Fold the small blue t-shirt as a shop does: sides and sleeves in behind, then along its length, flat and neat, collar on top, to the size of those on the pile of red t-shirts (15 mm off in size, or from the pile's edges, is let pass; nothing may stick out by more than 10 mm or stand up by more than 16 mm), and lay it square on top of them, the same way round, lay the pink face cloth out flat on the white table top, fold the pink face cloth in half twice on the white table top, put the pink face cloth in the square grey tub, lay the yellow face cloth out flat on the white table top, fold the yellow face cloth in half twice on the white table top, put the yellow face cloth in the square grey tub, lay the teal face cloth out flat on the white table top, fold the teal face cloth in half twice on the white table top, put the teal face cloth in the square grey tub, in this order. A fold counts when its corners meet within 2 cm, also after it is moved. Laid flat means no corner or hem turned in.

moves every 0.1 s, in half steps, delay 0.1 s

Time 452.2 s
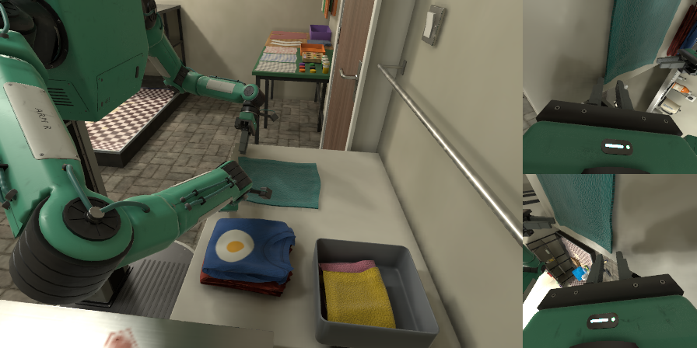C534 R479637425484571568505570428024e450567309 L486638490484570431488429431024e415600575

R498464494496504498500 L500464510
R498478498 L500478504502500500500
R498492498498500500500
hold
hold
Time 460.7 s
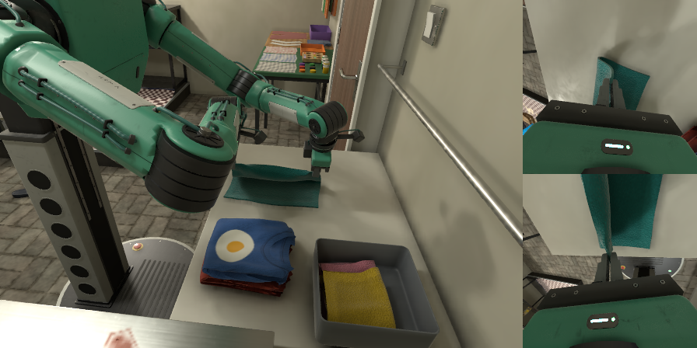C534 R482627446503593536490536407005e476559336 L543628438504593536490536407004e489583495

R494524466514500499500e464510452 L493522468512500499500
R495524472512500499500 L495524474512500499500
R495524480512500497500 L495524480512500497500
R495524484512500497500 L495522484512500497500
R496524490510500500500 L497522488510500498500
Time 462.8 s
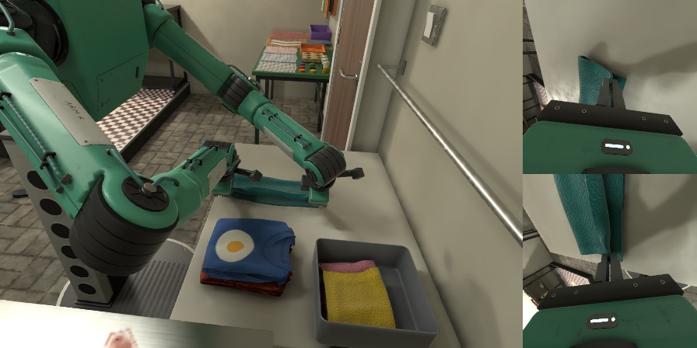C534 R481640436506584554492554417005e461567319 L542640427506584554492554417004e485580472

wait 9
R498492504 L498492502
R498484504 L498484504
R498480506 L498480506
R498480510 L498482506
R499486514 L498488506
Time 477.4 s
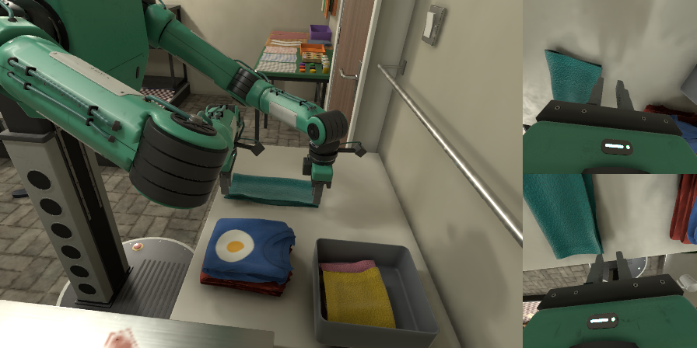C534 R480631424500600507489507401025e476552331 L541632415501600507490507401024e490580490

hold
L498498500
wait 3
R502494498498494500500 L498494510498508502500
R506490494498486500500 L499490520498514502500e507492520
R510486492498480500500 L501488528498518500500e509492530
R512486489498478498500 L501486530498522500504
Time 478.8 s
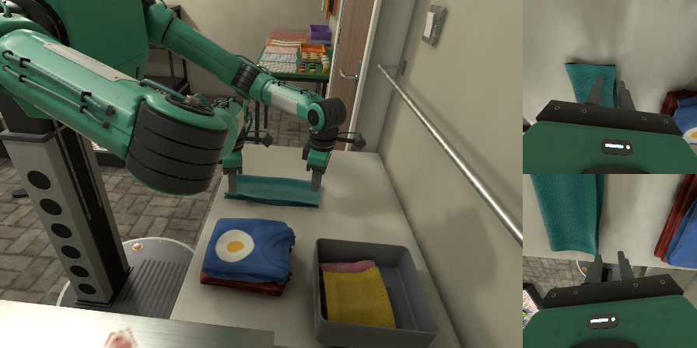C534 R485627420499600505518505402030e476545329 L541628425501600504462504407028e492579502

R532486493496464498504 L502486538498536502500
R536488492496464498500e508476508 L502488538498538502500
R540490494498462498500e508478510 L502490534496538502505
R542492494498462498500e509482512 L501494532496538502500
R544494496498460500500 L501498530496538502500
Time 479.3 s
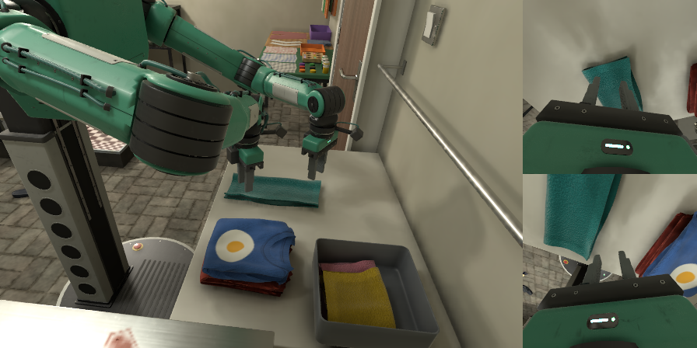C534 R495624418499600502549502413034e478539331 L542625434501600501434501425037e493577513

R548496498498460502500 L501498526494540502500
R552498500500460502506 L501500526494540504500
R554500504502462502500 L501500526494538504500
R558502505504462504500 L503500524494538502500
R560502509502462504500 L503500520494538502500
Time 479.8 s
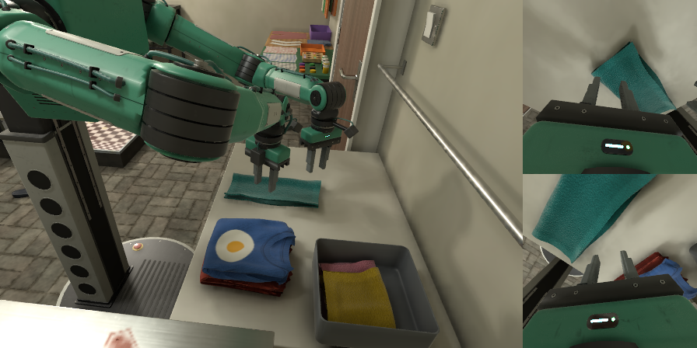C534 R508623417497600501576502435040e480538334 L543625442497600496412496453037e493575521

R563502511502464504500 L503500520494536502500
R563504513502466504500e518506541 L503500516494534502500
R563506513502468504500 L503502516494532502500e504488508
R561506515502468502500 L503502512496530502500
R557506515502470502500 L502502510496528502500
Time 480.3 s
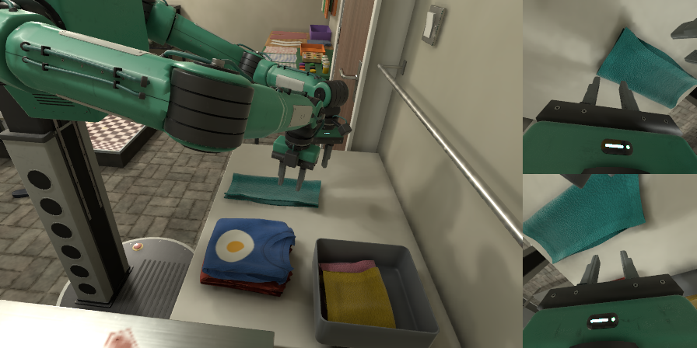C534 R525624420492600501593508463040e484539344 L545626446493599492402492484037e493574525

R553506514502474502500 L500504506496526502500
R549506514502478502505 L502504506496524502507
R543506512502480500500 L500502504496520500500
R534504508502484500500 L500502502498516500500
R518502505500490500500
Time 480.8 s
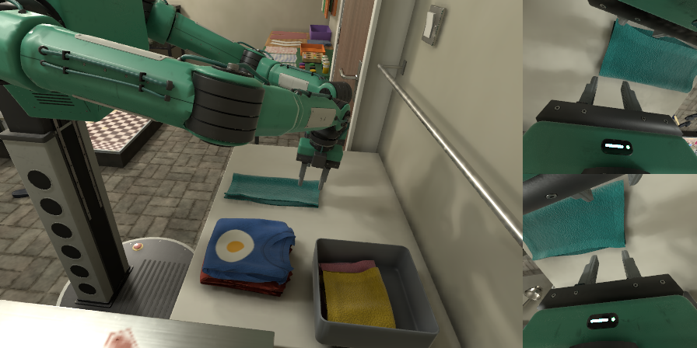C534 R539626424489599501598511485045e488543355 L546627448489599491401490507044e493572526

L498498500
R498498500 L496498500500500500500
hold
L498498500
hold
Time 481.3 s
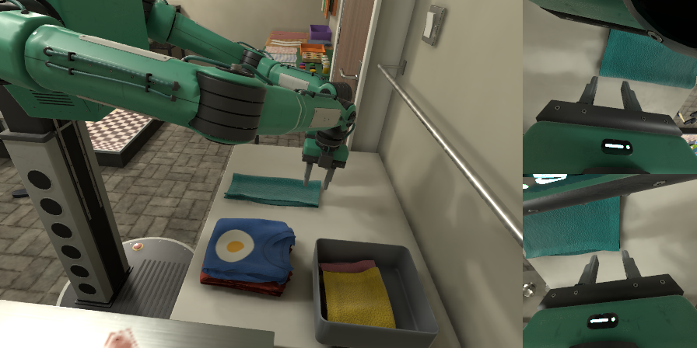C534 R542627425489599501599511490045e488544358 L546627448489599491401490511044e493572526

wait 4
R498498496 L498498498
hold
L498498498
hold
hold
R498506502 L498504500
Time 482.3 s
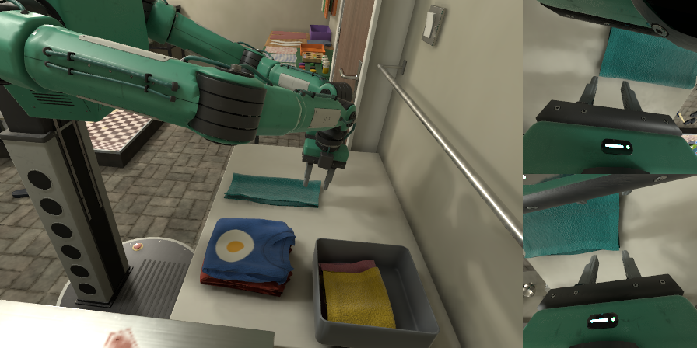C534 R542627424489599501599511490045e488544357 L546627448489599491401490511044e493572526

R498512502 L498512498
R496520502 L500520498
R496524502 L500524498
R498530502e499516514 L500528498
R498530502e501518518 L500530498
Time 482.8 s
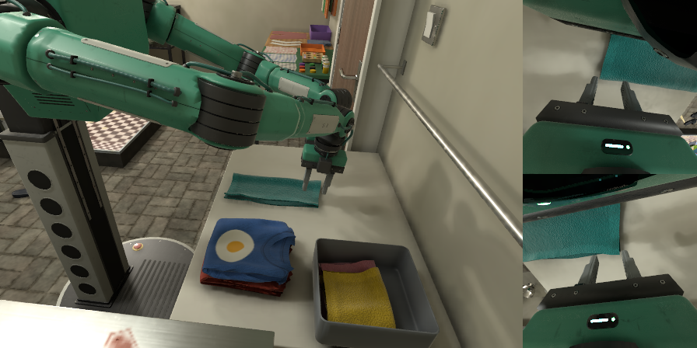C534 R542632425489599501599511490045e488547359 L546632448488599491401489511044e493574525

R498532502e499520516 L498532500
R498532500 L498530500
R496530498 L498530500
R496526500 L498526500
R498522500 L498522500
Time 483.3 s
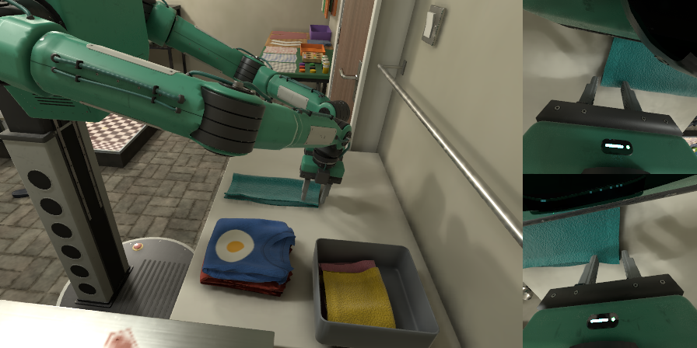C534 R542640425489599501599511490045e488551362 L546640448488599491401489511044e491577523

R498516500 L498516500
R498508498
hold
L498500500
hold
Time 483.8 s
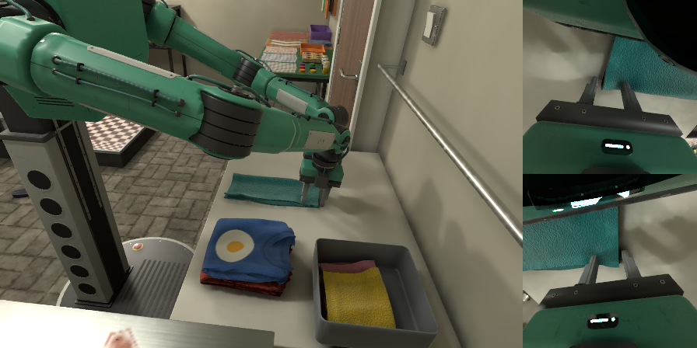C534 R542643425489599501599511490045e487554363 L546644448489599491401490511044e491579522

hold
hold
R494506500500500504494 L496498500500500502495
R492506500500500510490 L494498500500500504490
R490506500500500510500 L494498498
R488506501500500508493 L494498500500502502494
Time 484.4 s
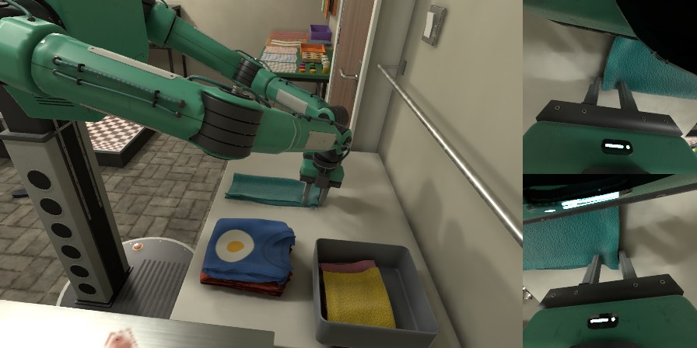C534 R542643425486599501599514490035e488554364 L546644448487599491401488511034e491579522

R486508501500500506500 L492498500500502504500
R486506501500500506495 L492498500500500504495
R484506501500500508500 L492498500500500504500
R486506501500500508494 L492498500500500504495
R484506501500500508500 L492498500502500504500
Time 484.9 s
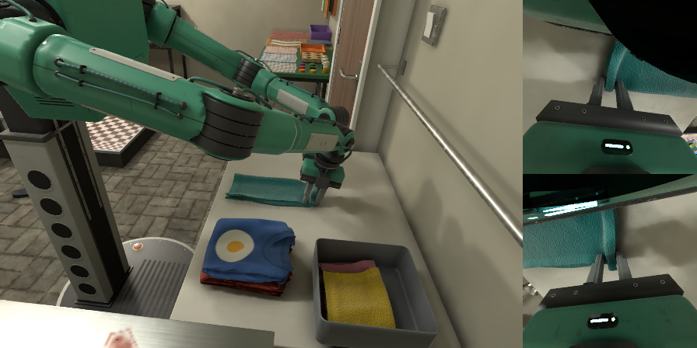C534 R541643426482598502598518490025e487555364 L544644448484598491402485512023e491579522

R486506501500500506495 L492498500502500504495
R486506501 L492498500
R488504499500500502492 L492498500500500500493
R486504499500500502492 L492498500500500498493
R488504499500500502494 L492498502500500500494
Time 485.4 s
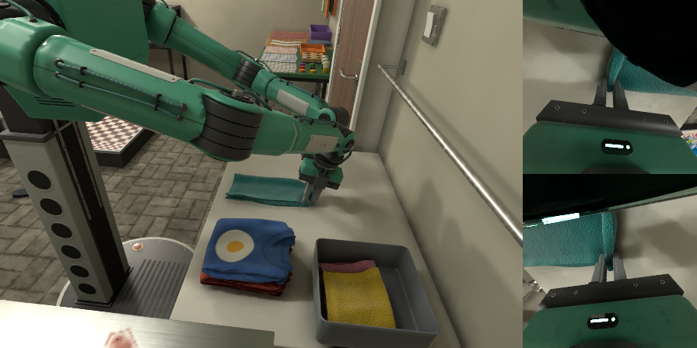C534 R538643426478598502597522490012e487556364 L543644448481598492402482512012e491579521

R490504500500500502494 L494498502500500500494
R494504498500500500494 L496498500500500500494
hold
hold
hold
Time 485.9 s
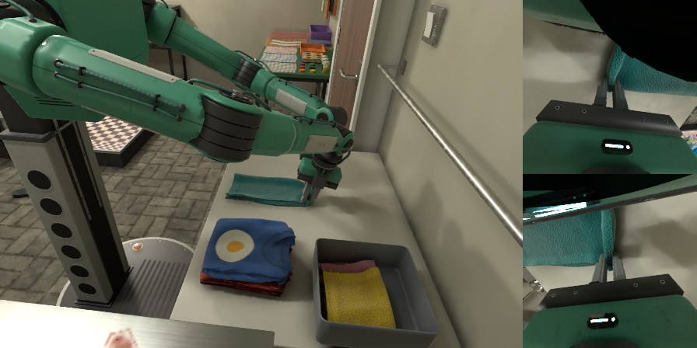C534 R538643426478597502597523490011e487556364 L542644448482598492402483512011e490580522

hold
R494496498500500498500 L498490500500500496500
R494488498500500494500e502486492 L496480500500500494500
R492480500498500490500 L494474500500500492500
R490474500498500490500 L492472500498500490500
R488470501500500490500 L488470503498500490500
R486468501499502488500 L484468501500500490500
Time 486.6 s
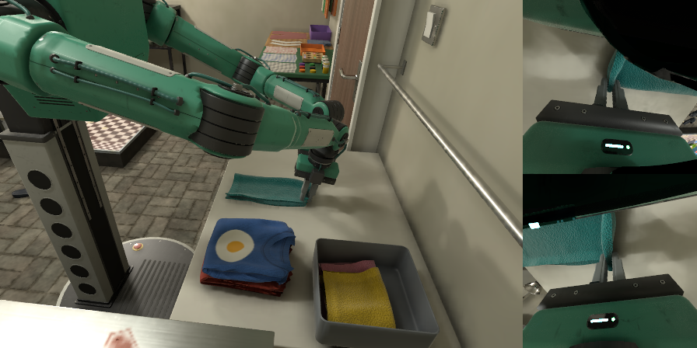C534 R536639426483599501598517489010e487551360 L541639448487599491401488512011e490579526

R480466501499502486500 L478468501499500488500
R476464501499500486500 L474468501499500486500
R470468503499500486500 L468468503497500486500e493494532
R466468504497502486500 L462468504497500488500e493492532
R460470504497502486500 L458470506499500488500
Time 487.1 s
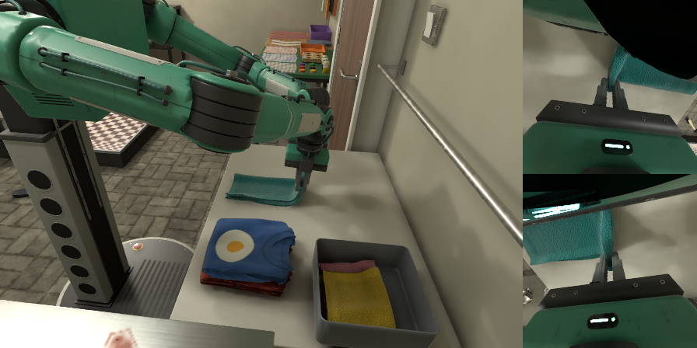C534 R532632427494600501599506489010e487544352 L536632449497599490401499512011e488577535

R456470506497502484500e497470480 L452474506499500486500
R450476506497500484500e497470482 L446478504499500484500
R448478504497500484500e497478486 L442480507497498484500
R444484507499502484500e498486490 L440486507497500486500
R442488507499502484500e498490492 L440490507499500486500
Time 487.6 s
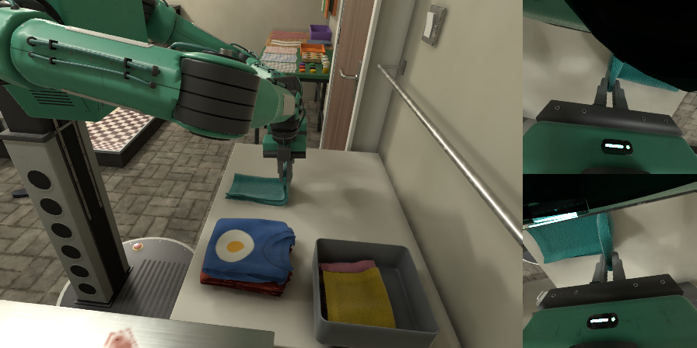C534 R520624428510600498599490487010e486537347 L523625451512598488402514511011e484577544

R442494507497502484500e500494498 L438494507499500486495
R442498505497500484500e502496506 L438500505497500484495
R442504505497500484500 L440504507497500484500
R446506506497502484500 L442508507499500486500
R450512506497502484500 L446512504499500486500
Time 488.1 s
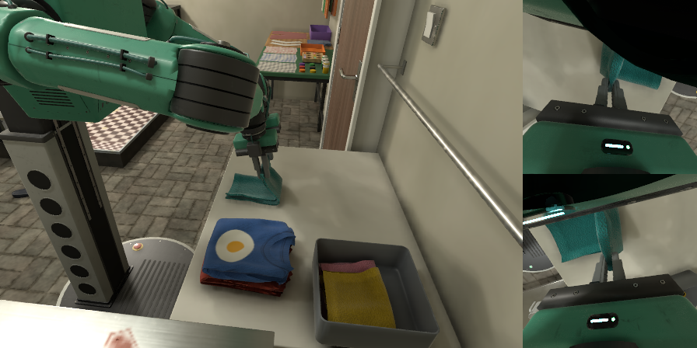C534 R505623430525597497596475487010e486535346 L507624452526596486404527511008e478581551

R454516504497502484500 L450518504499500486500
R458518504497500484500 L454520504497500486500
R460520504497500484500 L458520504497500486500
R466522504497500486500 L466522504497500486500
R472524501497502486500 L472524503499500486500
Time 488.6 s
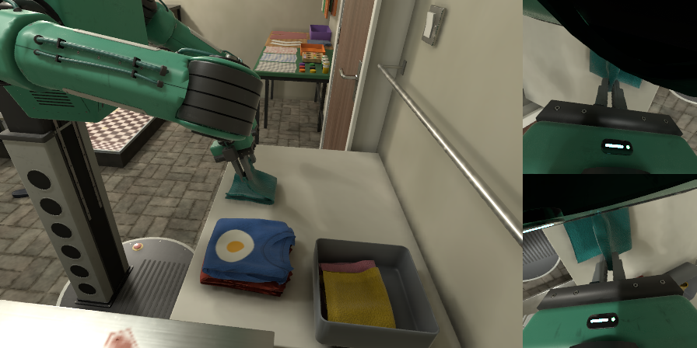C534 R495627431537593494592463486010e487540351 L496628454537592484408538510008e472586555

R478524501497502486500 L476524501499500488500
R482522501499500488500 L482522501499498488500
R490512500500500492500 L490514500
hold
hold
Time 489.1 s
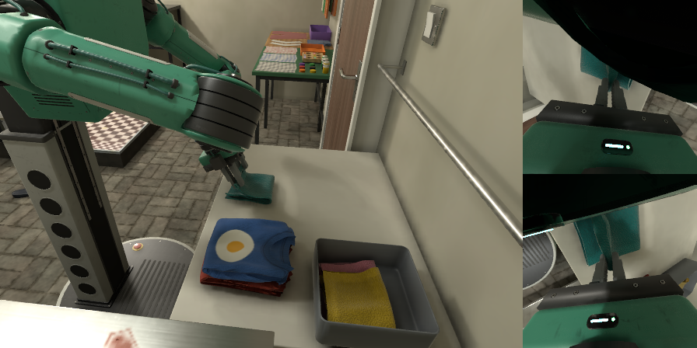C534 R489634432548587492586452486010e487547356 L490634455547587483413549509008e467590556

hold
hold
R504488498500500502500 L504486498500500502500
R510476498500500506500e502472490 L510474498500502506500
R514468497502500508500 L518468497500502508500
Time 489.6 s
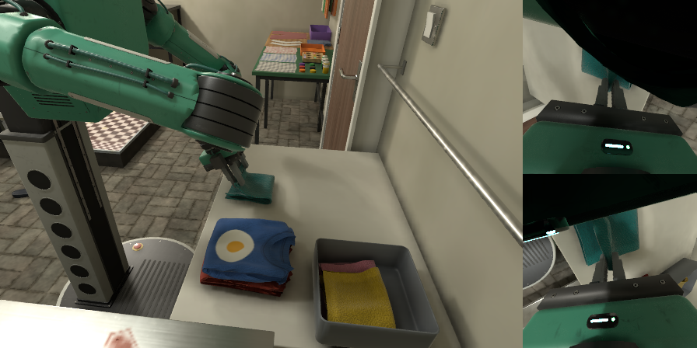C534 R489632432547588492587452486010e487547356 L490632454546587483413548509008e467590556

R518466495502500508500 L524466497502500510500
R524468495502500510500 L530466495503500512500
R530468495501498512500 L536466494503500512500
R538468494503498514500 L540466494501500514500
R542470494503498516500 L546466494501500516500
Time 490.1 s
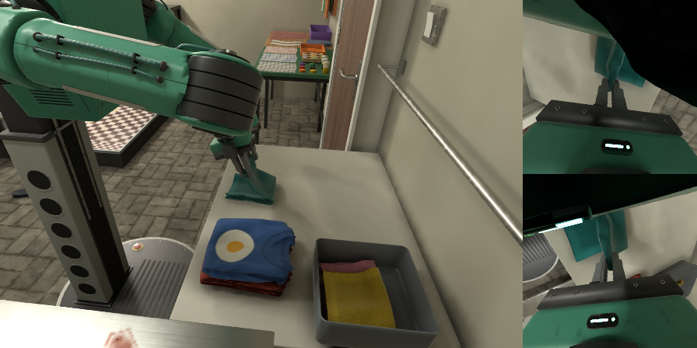C534 R496624431538592494591461486010e487538351 L498624453537592485408538510008e473584554

R548476494503498516500 L550472492503500516500
R550484492503498516500 L552482492503500516500
R550490492503498516500 L554492494503500516500
R550498492503498518500e498496494 L554498494503500516500
R548504494503498518500e500500500 L552504494503498516500
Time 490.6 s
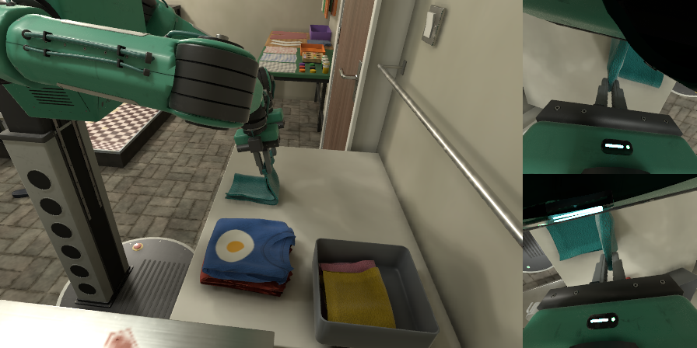C534 R509620429524597497596476487010e486533345 L512620452522597487403524511008e480579550

R546506494503498516500e502508508 L548506494501498516500
R538510494501500514500e502514508 L542510494501500516500
R532512495501500512500e502514508 L536512496501502512500
R526516495502500510500 L530516497502502510500
R518516495502500508500 L520518497502500508500e509498482
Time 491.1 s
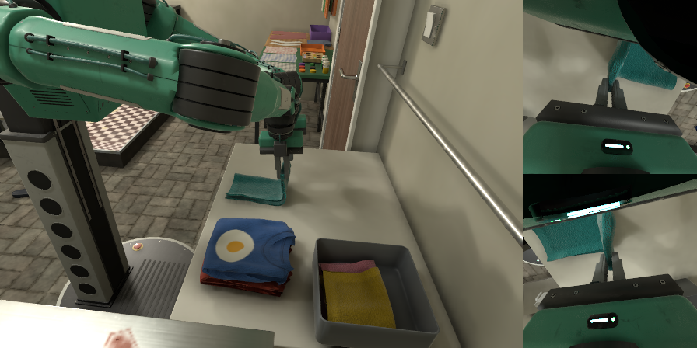C534 R520623428510600499599490488010e486534346 L524623450509599488401510511008e485577543

R498508498500500500500 L500510500500500500500e502496496
R478500501498500492500 L478500501500500492500
R462494504497500488500 L462494504499500488500
R458492504497502486500 L458494506497500486500
R454496504497502484500 L454498506497500484500
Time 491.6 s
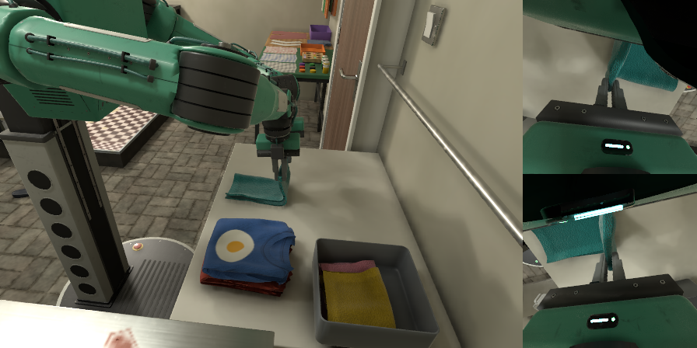C534 R517624428513599498598486488010e486535346 L521624450512599488402514511008e484577544

R452498504497502482500 L452500504497500482500
R448500504497502480500 L448504504499500480500
R446504504497502480500e505500512 L448506504499500480500
R444508505497502480500 L446510504497498480500
R446510506497502480500 L448512504497498480500
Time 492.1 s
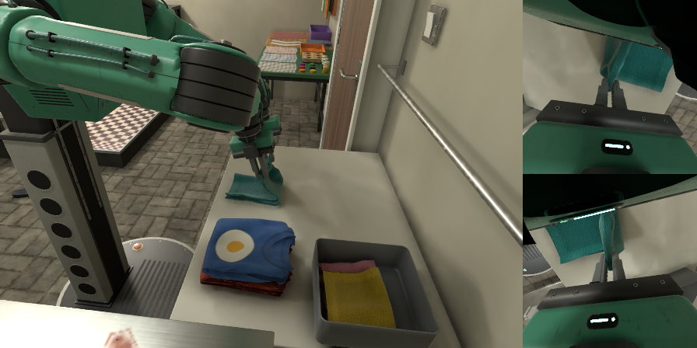C534 R504625429530595495594469486010e486535347 L508625452529595486405530511008e478581550

R448516504497502480500 L450516506497500480500
R454520504497500482500 L454520504499500480500
R460524504497500484500 L460524502497500482500
R468524501497500484500 L468526501497500486500
R474526501497500488500 L474526501499500488500
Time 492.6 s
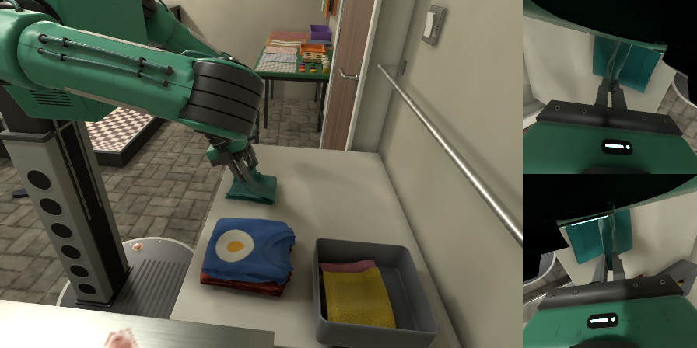C534 R492630431545589493588454487010e488541353 L497631453545588483412546509008e471587554

R480524501498500490500 L480522501500498490500
R488514501 L488514501
hold
hold
hold
hold
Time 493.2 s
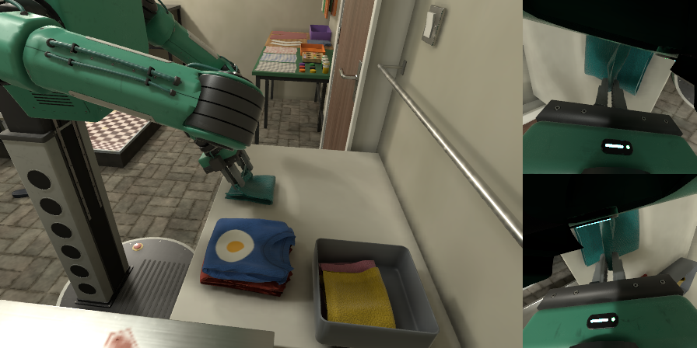C534 R489634431550586492585449487010e488547357 L494635453549585483414551508008e467590555

R496502500500500498500 L496502500500500498500
R494508500 L492506500
R492512498500500496500 L488510501500500496500
R494512498500500496500e500506508 L486510501500500496500
R494510500500500496500 L488510501500500496500
R494508500500500496500 L490508500
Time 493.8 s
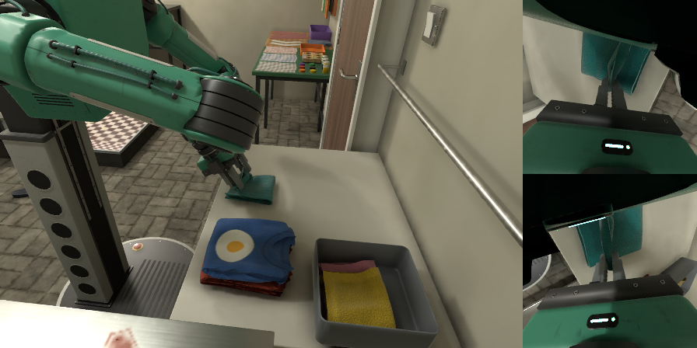C534 R488636431552585492584447487010e488549358 L492637454551584483415553508008e465592556

R494506498 L494506500500500498500
hold
hold
R498498500
R498498500500500500510 L498498500500500500510
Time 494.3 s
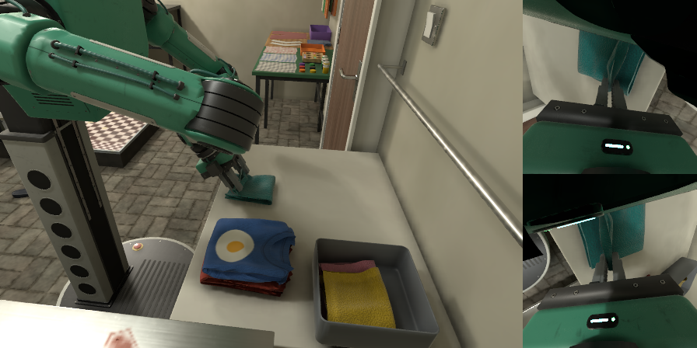C534 R488638431554584492583446487010e488550359 L491638454552583483416554508008e464592556

R496496500500500500503 L494496500500500500505
R492496500500500500510 L492496498500500500513
R490494500 L490494498
R488494501 L490492500
R488494501500502506500 L488494501500500506500
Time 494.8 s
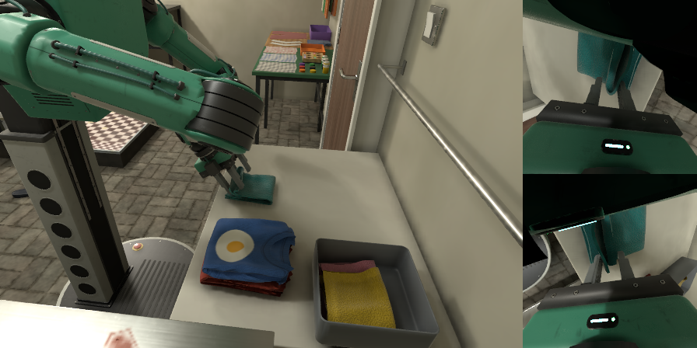C534 R487637432553584492583446487030e488550359 L490637454552584483416554507030e464592556

R488496501502500510500 L486496501502502510500
R488498499503500514500 L488496499503502514500
R488500499503500514500 L488498499503502514500
hold
R496498500
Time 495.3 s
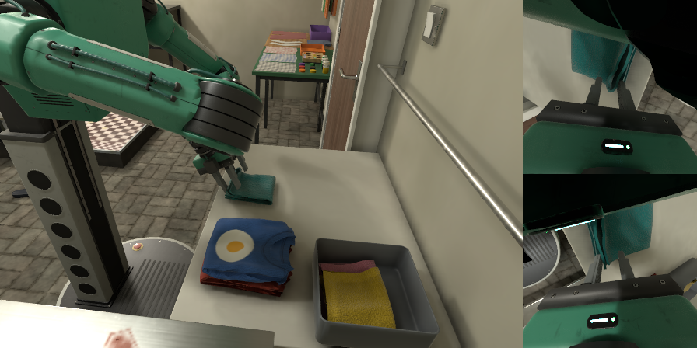C534 R484637432545589493588455486030e487549357 L487637454544588484411545510030e465592556

hold
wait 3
R500500498
L500500500
hold
hold
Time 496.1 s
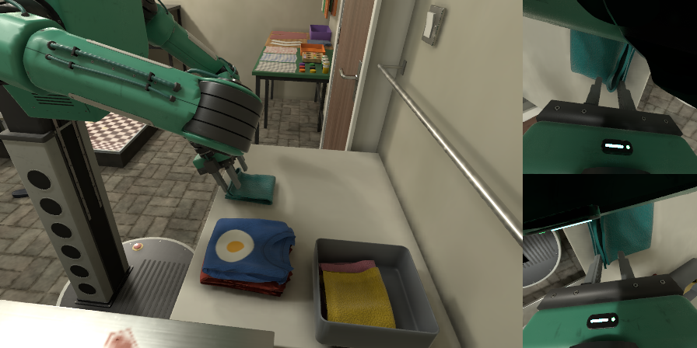C534 R484637432545589493588455486030e487549357 L487637454543589483411545510030e465591556

hold
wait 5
R498500498500500506500 L498498498500500506500
R496500498503500512500 L496498498503500512500e514490497
R496498498503500516500 L496500498503500514500
R496500498503500516500 L494500500503502516500
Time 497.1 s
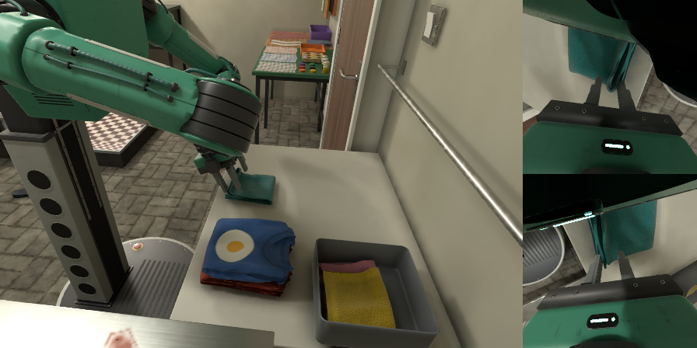C534 R484637432541591493590458486030e487549355 L487637454540590484410541510030e466591555

R494500500503500518500 L492500500503502518500
R492500500503500520500 L490500500503502520500
R492500498503500520500e497490484 L490500498503502522500
R490500498505500520500e497488484 L488498501503502522500
R488500499505500520500e495496484 L486500501503502520500
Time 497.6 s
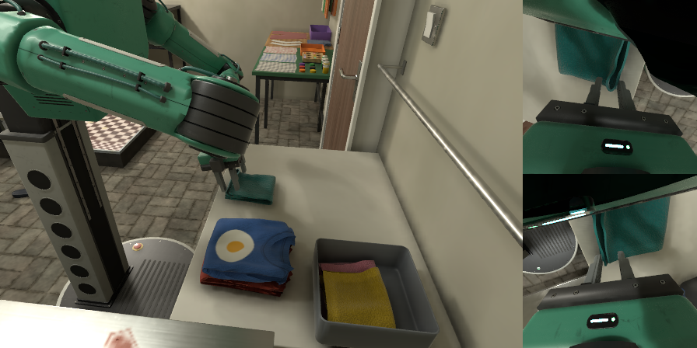C534 R482637432523597496596476485030e486547351 L485638454522597486404523513030e469589554

R484502499503500520500e495502484 L482502503503502520500
R476506497503500520500e495504488 L474504503503502518500
R472508497503500518500e493510488 L468504505503502516500
R472510497503500514500e494514494 L470506503503502514500
R476510499500500510500 L474508501502502510500
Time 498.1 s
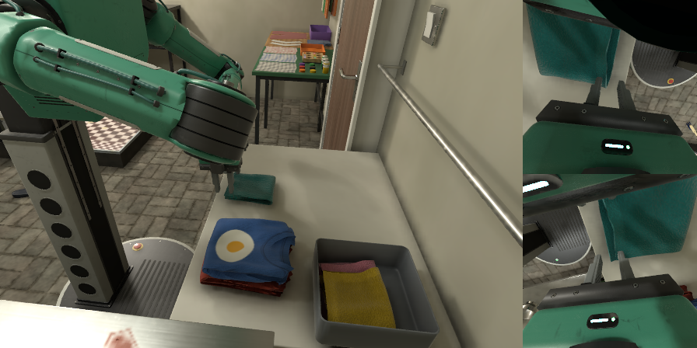C534 R477639431506600499599494485030e485547348 L479639456505599488401507515030e470588554

R484506499 L484506501
R492498500 L494498500500500502500
R496488500 L498488502
R498478500 L498480504
R498470500 L498472506
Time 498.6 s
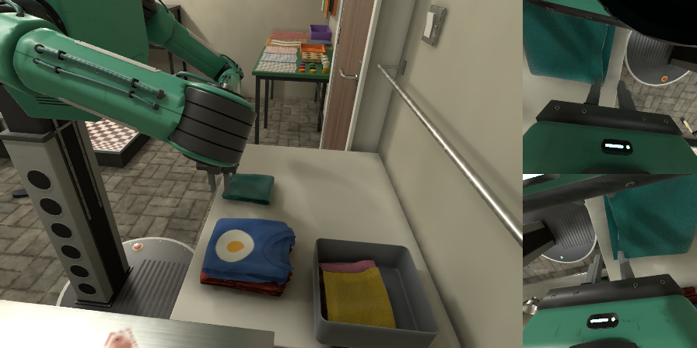C534 R475639431503600499599497485030e485548348 L477638456502599489401503515030e469589554

R500466500 L498466506
R502462500 L502464508
R504464500 L504466508
R504466502 L506470506
R504474502 L506476504
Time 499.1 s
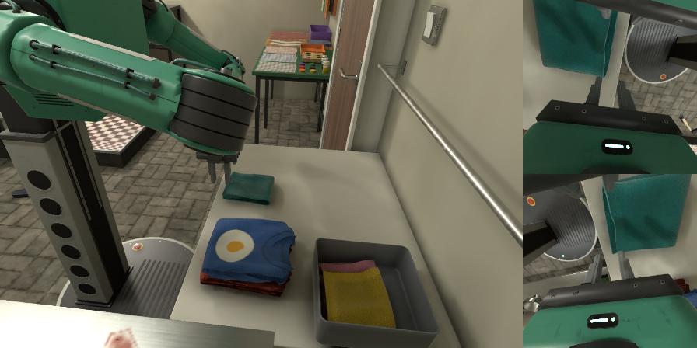C534 R475630432503600499599497485030e485543346 L478630458502599489401503515030e471586556

R502484500 L502484504
hold
hold
hold
R510498502502500502500 L500498502500498500500
R520496503502500504504 L502496508498496500500
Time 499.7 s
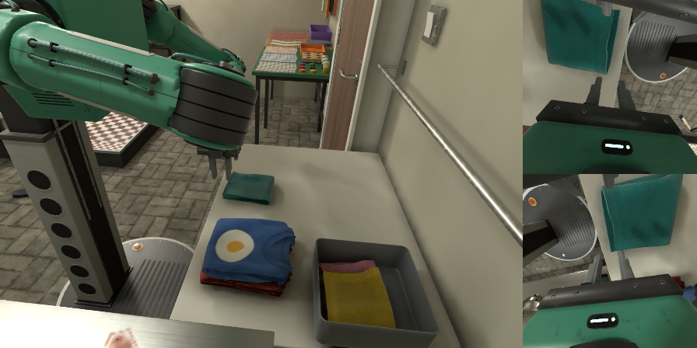C534 R476627432503600499599497485030e485541346 L478628459502599489401503515030e472584556

R528494505500500506500 L507494512498494502500
R532496507500500508500 L507492516498494502500
R538496506502500510500e502492506 L509490518498492502500
R542496506502500510507e502494504 L509490518496490502500
R546496508502500510500 L511490520496490502500
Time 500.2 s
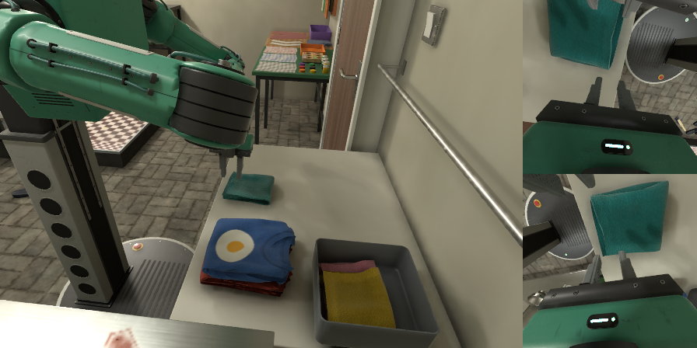C534 R484627433496600500599504485034e485540346 L480626462501599488401502510030e470582560

R546498510503500512504 L511490522496490502505
R548498510503500512500 L511490522498490502500
R550500510503500512505 L511490522498490502500
R557506511503500512500 L511490524496490504500
R557512511500500510504 L511490524496490504500
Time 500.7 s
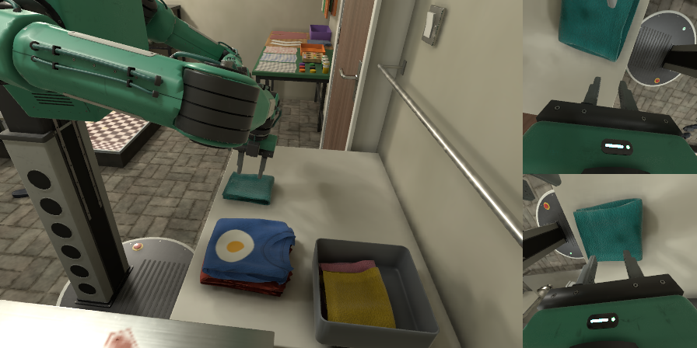C534 R496626435487599502598513485050e486541349 L483624467500599485400500502035e467579567

R546518510500500510500 L511488524496490502500
R532520507502500508500 L511488522496490502500
R516528501502500506500e501518516 L511490520498490502500
R506534500 L509490518498490502500
R502538498 L507492518498492502500
